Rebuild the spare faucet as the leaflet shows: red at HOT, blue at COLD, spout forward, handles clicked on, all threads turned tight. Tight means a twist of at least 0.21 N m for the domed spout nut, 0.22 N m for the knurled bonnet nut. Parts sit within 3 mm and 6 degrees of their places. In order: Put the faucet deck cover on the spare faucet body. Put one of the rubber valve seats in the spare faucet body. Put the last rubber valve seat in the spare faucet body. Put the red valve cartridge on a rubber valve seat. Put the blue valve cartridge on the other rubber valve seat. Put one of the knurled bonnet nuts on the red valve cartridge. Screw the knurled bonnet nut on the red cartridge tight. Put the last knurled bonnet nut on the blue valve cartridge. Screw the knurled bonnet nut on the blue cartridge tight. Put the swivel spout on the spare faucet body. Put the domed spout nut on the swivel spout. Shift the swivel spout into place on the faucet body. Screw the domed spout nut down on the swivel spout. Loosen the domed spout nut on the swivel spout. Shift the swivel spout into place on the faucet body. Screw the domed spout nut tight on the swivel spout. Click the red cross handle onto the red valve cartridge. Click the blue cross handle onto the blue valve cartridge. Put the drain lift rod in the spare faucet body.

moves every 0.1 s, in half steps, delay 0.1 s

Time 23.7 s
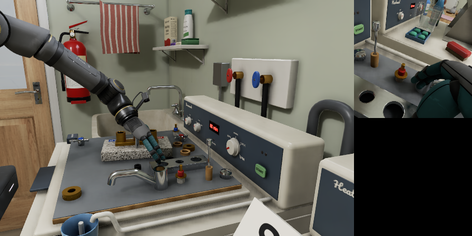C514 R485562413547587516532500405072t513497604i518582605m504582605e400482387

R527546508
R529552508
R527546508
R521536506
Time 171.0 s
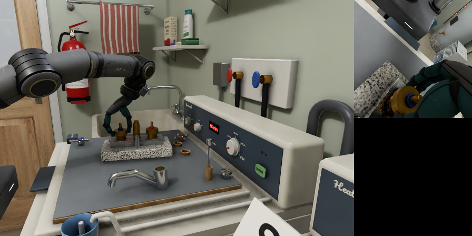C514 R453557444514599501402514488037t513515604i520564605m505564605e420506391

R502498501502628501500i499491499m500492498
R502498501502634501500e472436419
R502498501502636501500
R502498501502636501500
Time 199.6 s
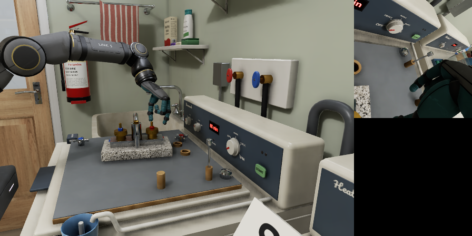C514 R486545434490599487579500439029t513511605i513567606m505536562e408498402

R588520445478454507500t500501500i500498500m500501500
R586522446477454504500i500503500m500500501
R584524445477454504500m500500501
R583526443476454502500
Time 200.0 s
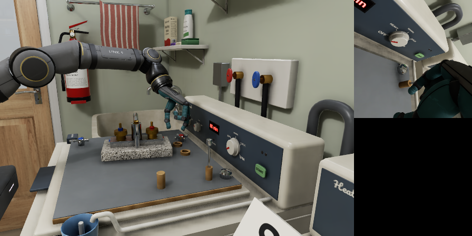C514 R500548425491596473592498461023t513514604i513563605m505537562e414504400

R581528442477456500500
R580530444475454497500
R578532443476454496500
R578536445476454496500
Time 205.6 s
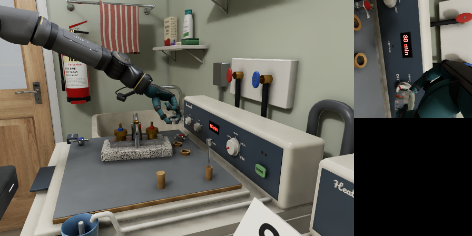C514 R493541429541582461578491563016t512520604i513558605m505538553e395479385

R385472571499466502500
R391484566500468500500
R405506557500470500500
R423524546500474500500
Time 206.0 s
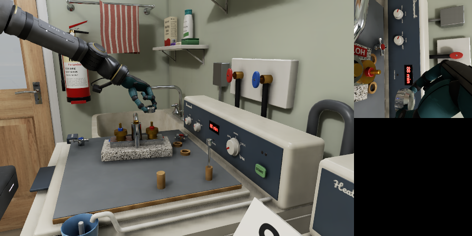C514 R475536440548582469564491576016t512520604i513558605m505538553e384474382

R449540530499480502500
R470544519
R486534508501494503500
hold
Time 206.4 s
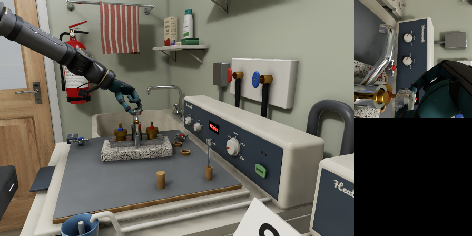C514 R465541447551582475555491583016t512520604i513558605m505538553e381473381

hold
hold
hold
hold
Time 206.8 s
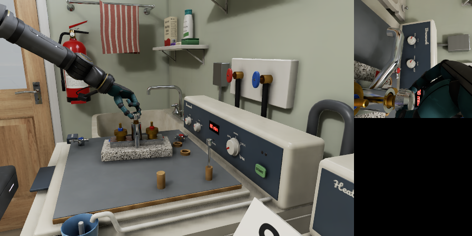C514 R464543447551582476554491584016t512520604i513558605m505538553e381473382

hold
hold
R503500497
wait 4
R501502498499500504500
R501504498498500506500
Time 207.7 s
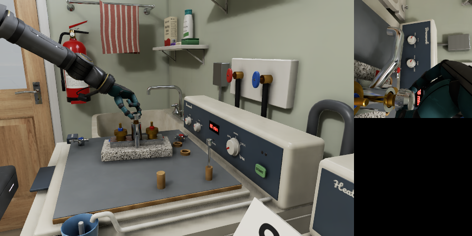C514 R465543447551582476554491584016t512520604i513558605m505538553e381473382

R501508498
R503510499
R501512498
R501512498
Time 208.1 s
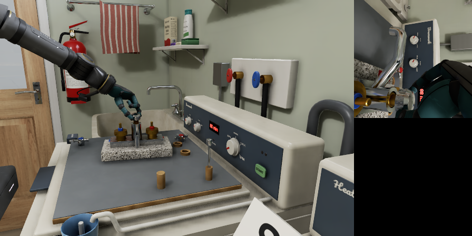C514 R465545447549583475554493584016t512520604i513558605m505538553e382473382

R501512498
R501510498
R501508498
hold
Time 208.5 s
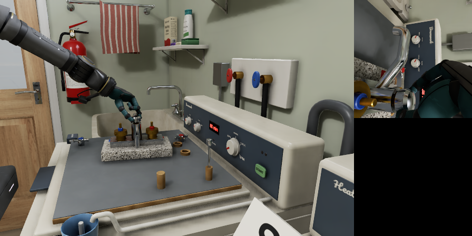C514 R465546447549583475554493584016t512520604i513559605m505538553e382474382

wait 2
Rt502511498i501488497
R501500498t501504499i501496499
R501498498t500499500i500501500
Rt500499500
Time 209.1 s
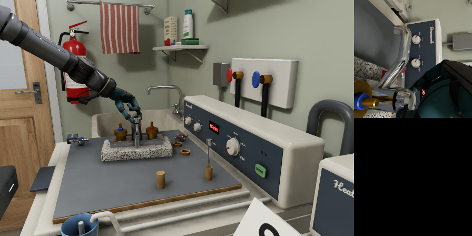C514 R465547447549583475554493584016t511520604i513560605m505538553e382474382

R501496498t500498500i500501500
R501494498t500498500i500502500
R501490498t500495500i500504500m500500501
R500484500t501495500i500504500m500499505
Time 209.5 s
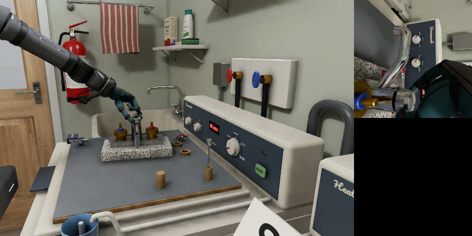C514 R465546447549583475554493584019t511518604i513562605m505538553e382474382

R502478501i500502500m500500505
R502474501m500500505
R501480498m500500505
hold
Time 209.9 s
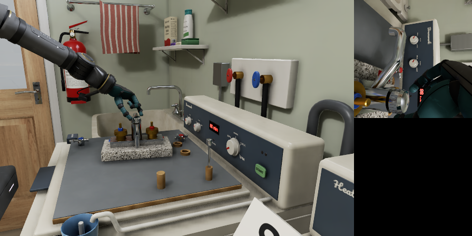C514 R465544447549583475554493584025t512514604i513565605m505537558e382473382

R501494498
hold
hold
hold
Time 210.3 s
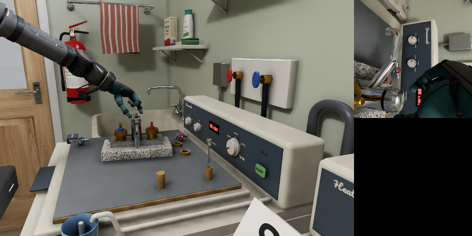C514 R464542447549583475554493584025t512513604i513565605m505537562e381473381

hold
Rt501497501i501504501m500500504
Rt501490501i502512501m499504519
Rt500482500i504519500m499524537
Rt500480498i505518498m499545537
Rt500485498i505512498m500544523
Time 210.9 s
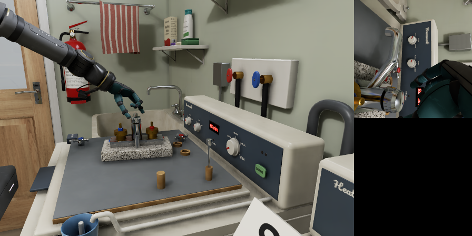C514 R464542447549583475554493584043t513504605i515577607m504541583e381473381

Rm502532507
Rm501515500
hold
hold
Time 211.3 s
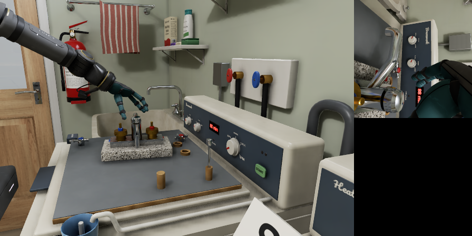C514 R464542447549583475554493584081t513489603i519588605m505587606e381473381

R503484499499494502500t500503501i501497501m500498500
R501472496501488504500t500508501i501491501m500491500
R502472494502476511500t500511501i500488500m500488500
R502482494503466516500t500512500m500488500
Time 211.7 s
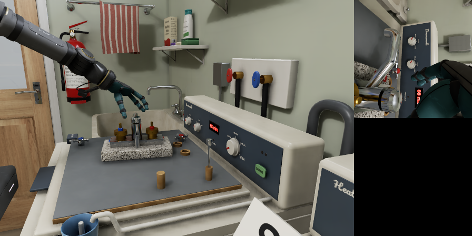C514 R465540447549584476552494585080t513492604i520584606m505586605e381473381

R504490495505458517500t500512500i500496498m500488500
R505492498504454518500t500512500i500495499m500488500
R505492498504452518500t500512500i500489500m500489500e540508466
R505494498504452518500t500505500i500489500m500495500
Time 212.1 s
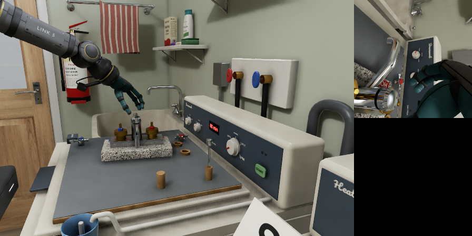C514 R464539447545588486535497594053t513507605i520574605m505570605e382473377

R505492498501452520500t500504500i500495500m500496500
R505492498501452520500t500501500
R504494499499450519500t500507499i500498500m500496499
R505496498499452521500t500499500i500499500m500499500
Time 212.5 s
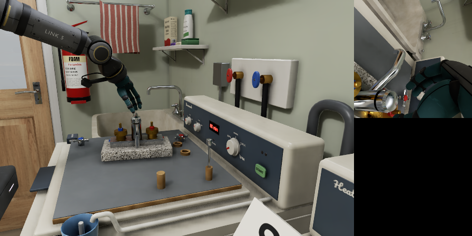C514 R465538447537593497510499599038t513514605i520565605m505564605e390475372

R505496498495452519500t500505499i500496499m500497499
R505496498493452519500t500499500i500499500m500501500
R503498497493452519500
R503498497491454518500i500501501
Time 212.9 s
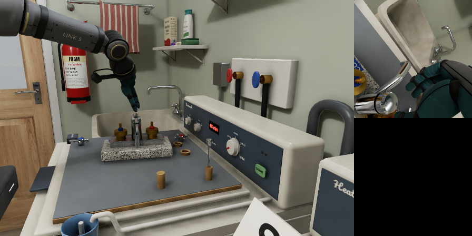C514 R465537447528596503484501599032t513517604i520562605m505561605e401480369

R505498498489454517500i500501500
R504498499487454517500
R504498499487454517500
R504498499486454516500
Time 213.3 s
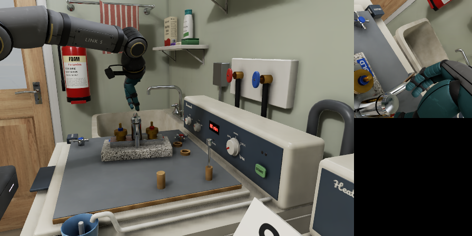C514 R465537447517598504459504591035t513516604i520563605m505563605e411488372

R502498501486454516500
R500500500484454513500
R500510500486460510500
R500518500488468509500
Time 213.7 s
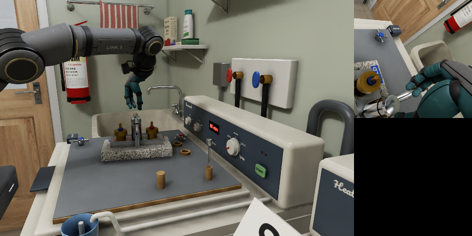C514 R465536447508600500437505577035t513516604i520563605m505563605e419499382

R501518498
R501512498
hold
hold
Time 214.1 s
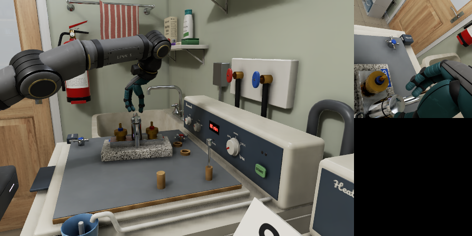C514 R465539447505600496427507568035t513516604i520563605m505563605e421508391

hold
hold
R501514498
R501530498
R501538498
